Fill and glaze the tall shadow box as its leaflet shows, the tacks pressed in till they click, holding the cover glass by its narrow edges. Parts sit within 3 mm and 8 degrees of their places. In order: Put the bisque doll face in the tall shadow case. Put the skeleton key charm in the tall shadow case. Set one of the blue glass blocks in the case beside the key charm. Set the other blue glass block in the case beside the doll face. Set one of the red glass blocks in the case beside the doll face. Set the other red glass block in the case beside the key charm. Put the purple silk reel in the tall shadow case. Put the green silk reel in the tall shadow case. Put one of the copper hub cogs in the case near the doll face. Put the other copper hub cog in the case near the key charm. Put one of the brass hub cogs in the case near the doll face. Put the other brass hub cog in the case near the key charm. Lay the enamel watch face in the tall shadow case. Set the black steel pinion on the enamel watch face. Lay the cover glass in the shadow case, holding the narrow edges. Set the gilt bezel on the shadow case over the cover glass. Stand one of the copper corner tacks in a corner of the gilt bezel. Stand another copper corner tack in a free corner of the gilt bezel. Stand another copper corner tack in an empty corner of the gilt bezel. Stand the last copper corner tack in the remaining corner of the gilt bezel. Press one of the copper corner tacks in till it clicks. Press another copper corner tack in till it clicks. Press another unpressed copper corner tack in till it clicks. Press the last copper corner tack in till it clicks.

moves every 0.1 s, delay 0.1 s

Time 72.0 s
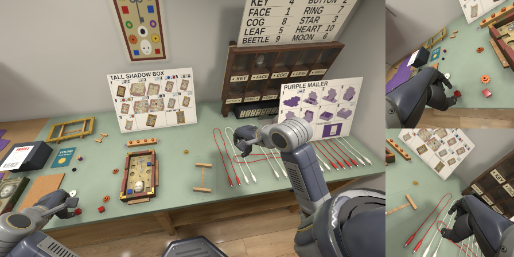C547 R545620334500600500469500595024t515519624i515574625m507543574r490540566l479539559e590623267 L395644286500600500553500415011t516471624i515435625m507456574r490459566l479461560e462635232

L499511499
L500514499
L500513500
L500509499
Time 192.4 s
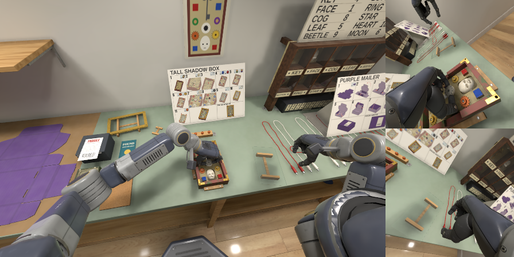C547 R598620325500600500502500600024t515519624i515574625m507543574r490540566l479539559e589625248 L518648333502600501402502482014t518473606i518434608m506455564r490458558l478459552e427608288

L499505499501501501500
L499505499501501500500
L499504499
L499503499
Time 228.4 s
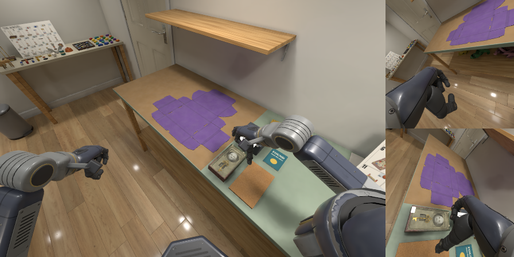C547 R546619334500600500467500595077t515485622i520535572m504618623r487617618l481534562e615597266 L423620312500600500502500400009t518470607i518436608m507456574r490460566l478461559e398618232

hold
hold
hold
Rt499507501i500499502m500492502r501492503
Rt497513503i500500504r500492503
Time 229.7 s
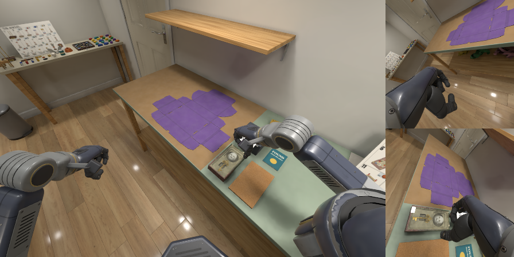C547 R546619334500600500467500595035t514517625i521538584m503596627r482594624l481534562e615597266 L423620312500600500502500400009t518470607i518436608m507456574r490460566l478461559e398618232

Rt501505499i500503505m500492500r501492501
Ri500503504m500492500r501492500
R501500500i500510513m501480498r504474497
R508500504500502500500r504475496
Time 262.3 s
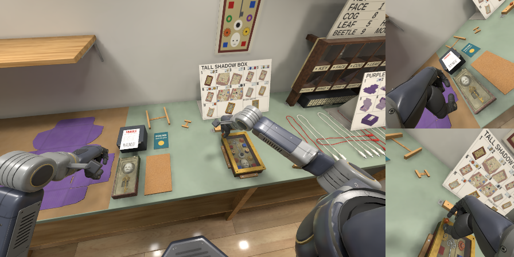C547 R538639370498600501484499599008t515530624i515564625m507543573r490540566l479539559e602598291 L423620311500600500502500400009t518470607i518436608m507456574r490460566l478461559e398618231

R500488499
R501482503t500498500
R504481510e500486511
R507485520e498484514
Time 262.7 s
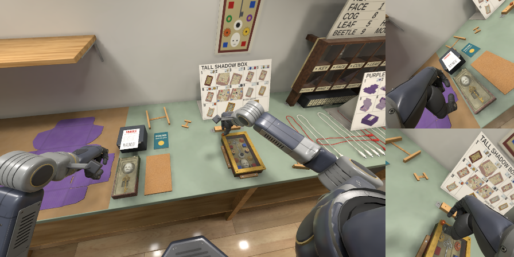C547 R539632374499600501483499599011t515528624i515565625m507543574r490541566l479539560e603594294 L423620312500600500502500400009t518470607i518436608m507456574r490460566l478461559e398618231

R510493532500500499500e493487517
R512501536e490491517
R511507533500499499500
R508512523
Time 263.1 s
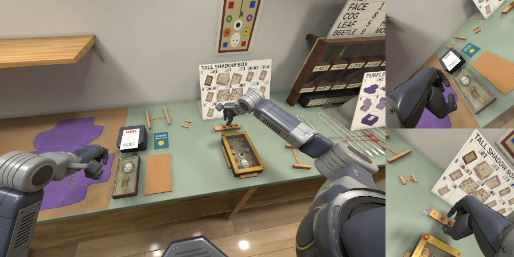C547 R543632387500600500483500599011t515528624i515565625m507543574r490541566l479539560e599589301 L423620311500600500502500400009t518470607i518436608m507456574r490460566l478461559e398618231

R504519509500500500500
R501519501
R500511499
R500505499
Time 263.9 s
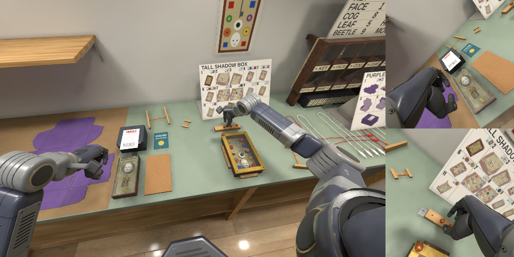C547 R544640390500600500483500599011t515528624i515565625m507543574r490541566l479539560e596593301 L423620311500600500502500400009t518470607i518436608m507456574r490460566l478461559e398618231

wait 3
R499502500
R498506500
R498510500
R499511501
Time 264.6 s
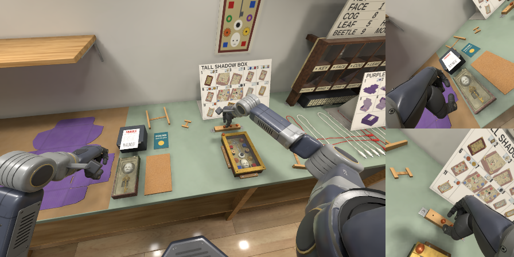C547 R544644391500600500483500599011t515528624i515565625m507543574r490541566l479539560e595594301 L423620311500600500502500400009t518470607i518436608m507456574r490460566l478461559e398618231

R499510500
R499507499e499500501
R500505499
hold
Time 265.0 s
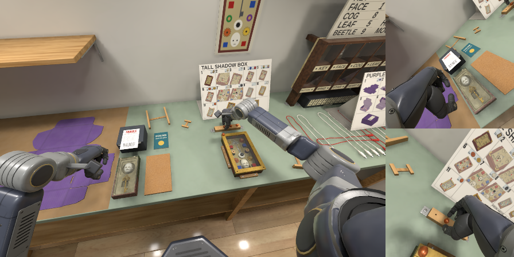C547 R543647391500600500483500599011t515528624i515565625m507543574r490541566l479539560e595595301 L423619311500600500502500400009t518470607i518436608m507456574r490460566l478461559e398618231

R500501499
hold
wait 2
Rt500505500i500496500
hold
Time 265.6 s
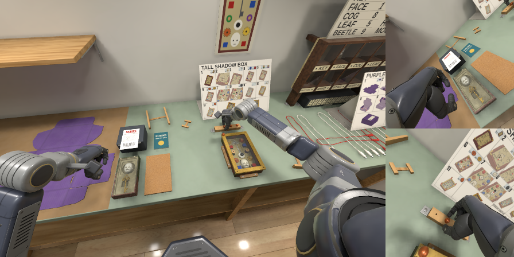C547 R543647391500600500483500599010t515529624i515565625m507543574r490541566l479539560e595595301 L423619311500600500502500400009t518470607i518436608m507456574r490460566l478461559e398618231

Rt500505500i500496500
Rt500504500i500495500
Rt500504500i501495500
Rt500504500i501495500
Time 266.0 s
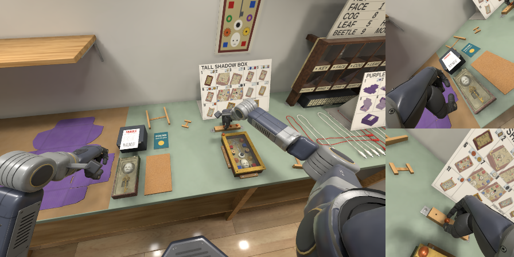C547 R543647391500600500483500599003t515534625i515561626m507543574r490541566l479539560e595595301 L423619311500600500502500400009t518470607i518436608m507456574r490460566l478461559e398618231

Rt501503499i501496499
Rt501508497i502491496m500500498r500500498l500500498
Rt501513495i502486494m500500497r500500497l501500497
Ri502485494
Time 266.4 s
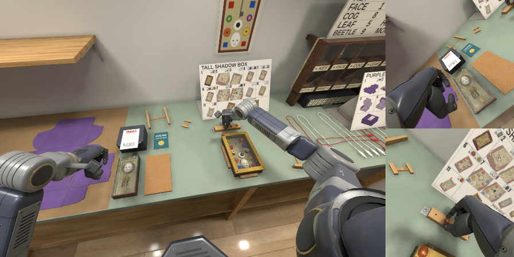C547 R543647391500600500483500599002t515535624i516561626m507544573r490541565l479539559e595595301 L423620311500600500502500400009t518470607i518436608m507456574r490460566l478461559e398618231

R500499499i502485495m500500497r500500497l501501497
R500497499m500500497r500500497
R500492499m500500497l500500498
R501486499t501512496m500500497r500500497l500500498
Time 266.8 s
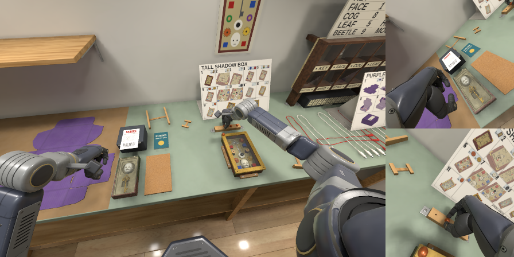C547 R543646391500600500483500599001t515536624i516559625m507544569r490541561l479540555e595594301 L423620311500600500502500400009t518470607i518436608m507456574r490460566l478461559e398618231

R501480499
R500475499m500500497r500501497l500501498
R501470498
R503468496i502487496m500500497r500501498l500501498e507483503
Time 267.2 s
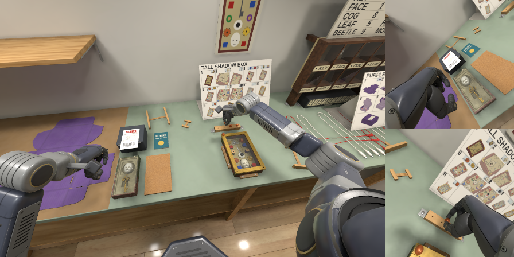C547 R544635390500600500483500599001t515536624i516559625m507544566r490541558l479540553e597591302 L423619311500600500502500400009t518470607i518436608m507456574r490460566l478461559e398618231

R513474491
R527487481m500501498r500501498
R535496475
R537500474
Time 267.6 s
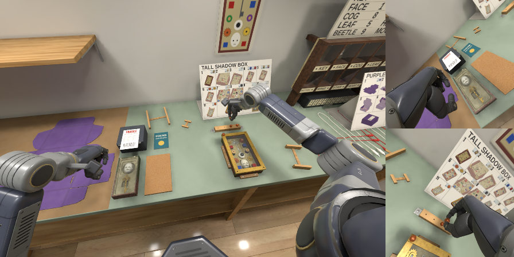C547 R554628384500600500483500599002t515536624i516559626m507545563r490542556l478541551e605589294 L423620311500600500502500400009t518470607i518436608m507456574r490460566l478461559e398618231

R533501477
R526503480500501500500e514502476
R517506486e509503482
R508511493e502506491
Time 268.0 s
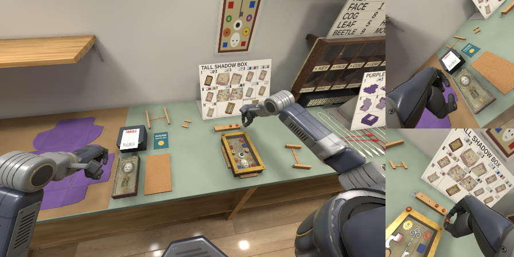C547 R565630376500600501484499599002t515536624i516559626m507545563r490542556l478541551e611591283 L423620312500600500502500400009t518470607i518436608m507456574r490460566l478461559e398618231

R503513498
R501510499
R500506499
hold
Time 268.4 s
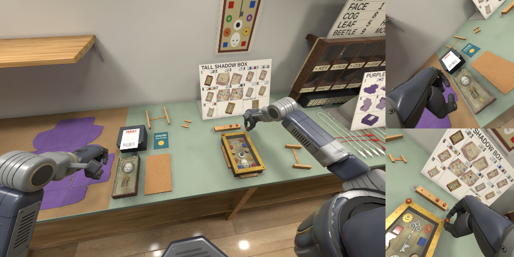C547 R567634375500600500484500599002t515536624i516559626m507545563r490542556l478541551e611594281 L423619311500600500502500400009t518470607i518436608m507456574r490460566l478461559e398618231

R499500499
R499500499
hold
hold
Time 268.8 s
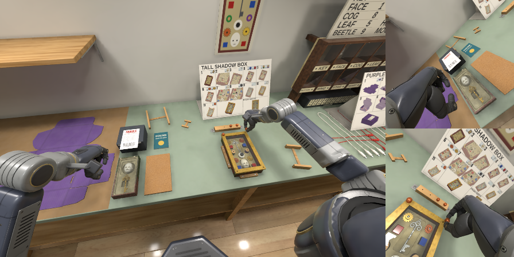C547 R566635375500600500484500599002t515536624i516559626m507545563r490542556l478541551e611594281 L423619311500600500502500400009t518470607i518436608m507456574r490460566l478461559e398618231

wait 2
R500500499
R500501499501500501500
R500501499
R500502499501500501500
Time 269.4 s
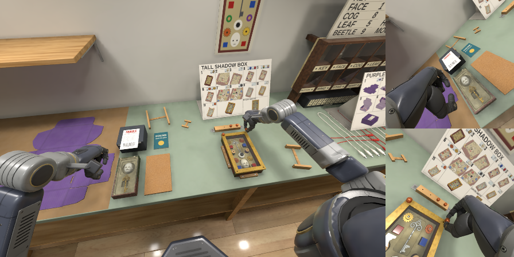C547 R566636375499600501484499599002t515536624i516559626m507545563r490542556l478541551e610595281 L423619311500600500502500400009t518470607i518436608m507456574r490460566l478461559e398618231

R500503499501500501500
R501504499501500501500
R500505499
R500504499
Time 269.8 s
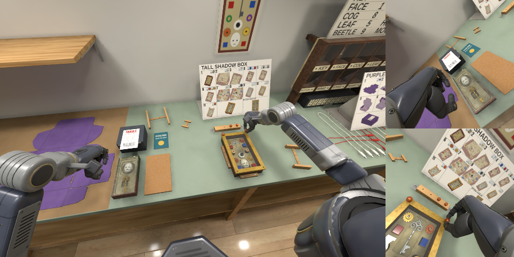C547 R567638375498600502484497599002t515536624i516559626m507545563r490542556l478541551e610596280 L423619312500600500502500400009t518470607i518436608m507456574r490460566l478461559e398618231

R500503499
R500502499
hold
hold
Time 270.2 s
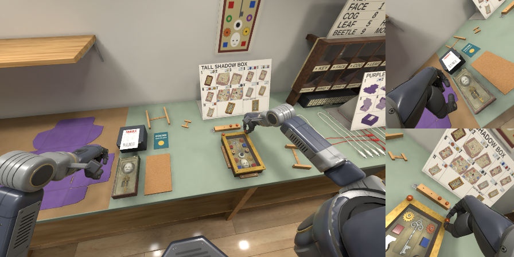C547 R567639375498600502484497599002t515536624i516559626m507545563r490542556l478541551e610597279 L423619311500600500502500400009t518470607i518436608m507456574r490460566l478461559e398618231

Rt502509497i502490497r499501500l500501500
Rt501503499i501497499r500501500
Rt500499500i500501500r500499500l500499500
Rt499498500i499502500r500499500l500499500
Rt499497500i499503500
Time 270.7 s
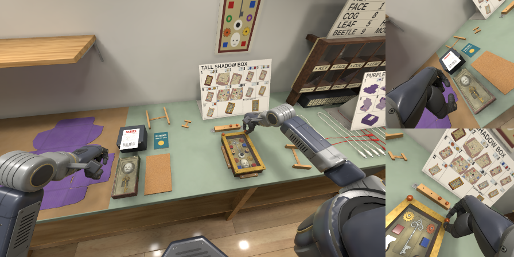C547 R567639375498600502484497599004t515534624i516561626m507545563r490542556l478541551e610597279 L423619311500600500502500400009t518470607i518436608m507456574r490460566l478461559e398618231

hold
Ri500502500m500500501
Rt500499500m500501504r500498503l501500502
Rt501499501m499500505r500499506l501499505
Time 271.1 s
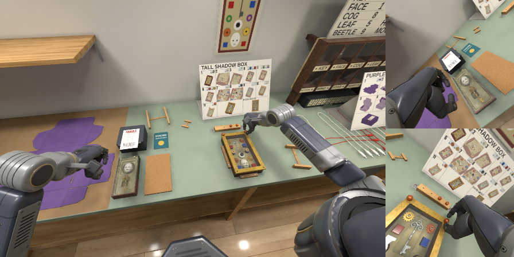C547 R567639375498600502484497599008t515532624i515564626m507545564r490541557l478541552e610597279 L423619311500600500502500400009t518470607i518436608m507456574r490460566l478461559e398618231

Rt501498501m499499508r500499505l501499504
Rr500500503
Rt500499500m500500503r500500502l500500502
Rm500500502r500500502
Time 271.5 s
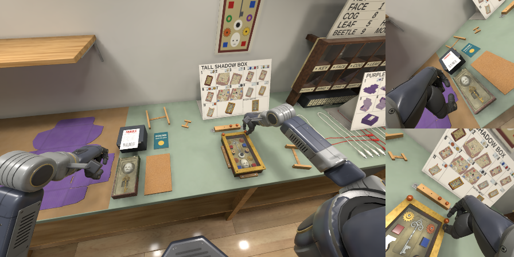C547 R567639375498600502484497599009t515530625i516564626m506544572r490540563l478540557e610597279 L423619311500600500502500400009t518470607i518436608m507456574r490460566l478461559e398618231

R500498499t500498500i500501500m500500502r500500502
R500491499r500500502l500500502
R499484500m500500502r500500502
R494481506500498500500r500500502
R488482512499497500500l501500501
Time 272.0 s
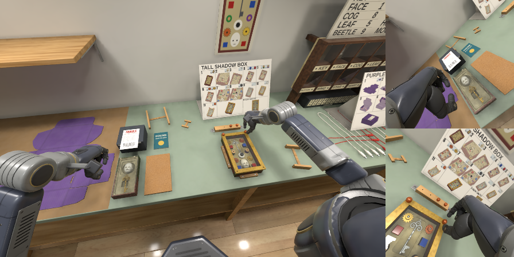C547 R566634376498600502484497599011t515528625i516565626m506544574r490540565l478540559e610594282 L423619312500600500502500400009t518470607i518436608m507456574r490460566l478461559e398618231

R480489522499496499500e490485530
R475497529499495498500e483486536
R474504529499494498500e479491534
R478509525500495499500e480497526
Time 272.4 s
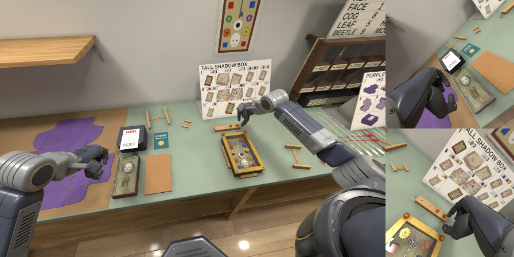C547 R556632388500600500475500597011t515528625i516565626m506544574r490540566l479540559e603589296 L423620311500600500502500400009t518470607i518436608m507456574r490460566l478461559e398618231

R487515514e486504514
R496519504e493508503
R500516499
R501509499
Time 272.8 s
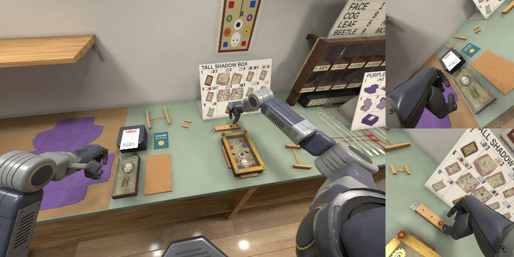C547 R552639392500600500473500596011t515528625i516565626m506544574r490540566l479540559e599591299 L423619311500600500502500400009t518470607i518436608m507456574r490460566l478461559e398618231

R500504499
hold
hold
hold
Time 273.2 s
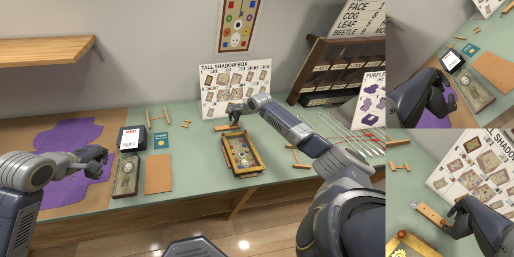C547 R552640392500600500473500596011t515528625i516565626m506544574r490540566l479540559e599592299 L423619311500600500502500400009t518470607i518436608m507456574r490460566l478461559e398618231

hold
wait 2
R500503499500499500500
R500507500
R500510500
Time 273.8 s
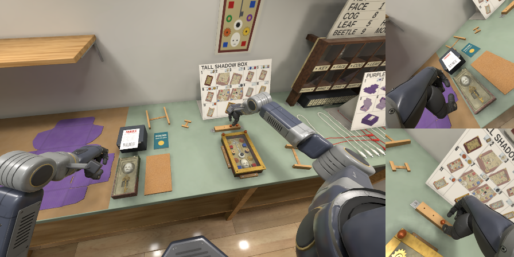C547 R552641392500600500473500596011t515528625i516565626m506544574r490540566l479540559e599592299 L423619311500600500502500400009t518470607i518436608m507456574r490460566l478461559e398618231

R501511500
R500510499
R500508499
R500505499
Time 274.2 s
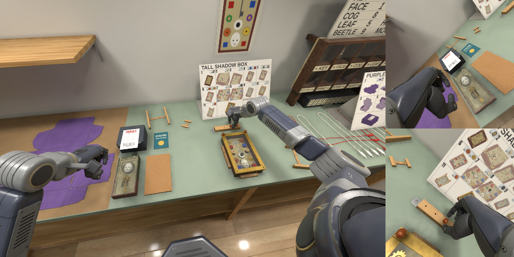C547 R552646392500600500473500596011t515528625i516565626m506544574r490540566l479540559e598595298 L423619311500600500502500400009t518470607i518436608m507456574r490460566l478461559e398618231

R500502499
hold
hold
Rt500505500i500494500
Rt500506500
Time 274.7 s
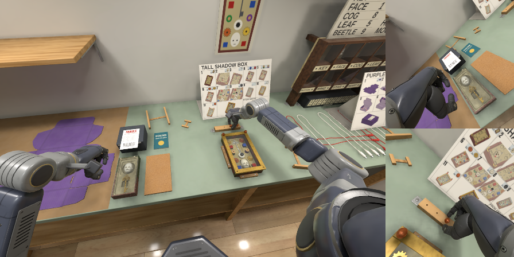C547 R552647392500600500473500596011t515528625i516565626m506544574r490540566l479540559e598595298 L423619311500600500502500400009t518470607i518436608m507456574r490460566l478461559e398618231

Rt500506500i500493500
Rt500506499i501492499
Rt500504500
Rt500506498i501492497m500500499
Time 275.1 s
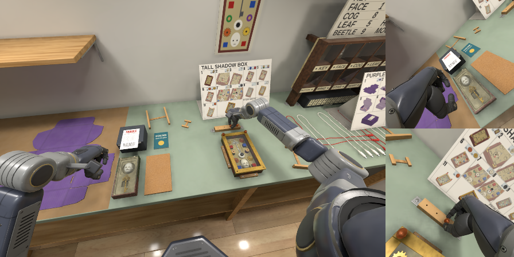C547 R552647392500600500473500596003t515534625i515560627m506544574r490540566l479540559e598595298 L423619311500600500502500400009t518470607i518436608m507456574r490460566l478461559e398618231

Rt501511496i502487495m500500497r500500497l500500498
Rt501515494i503483493
Rt501515495i503483494m500500497r500500497l500500497
R500498498m500500497r500500497
